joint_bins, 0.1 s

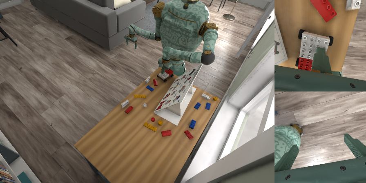R joints -5 -3 56 122 140 140 73, 194 -472 680, 1 0 -100, 5 -100 0, 110. L joints 100 30 -109 117 -127 88 59, 410 98 808, 0 0 -100, -9 -100 0, 0. Torso joints 247. Base. Camera 1324 556 1741, -50 -39 -78, -67 74 6

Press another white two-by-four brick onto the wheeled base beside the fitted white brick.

128 128 128 128 128 128 128 255 132 129 130 130 132 131 126 0 128 128 128 128
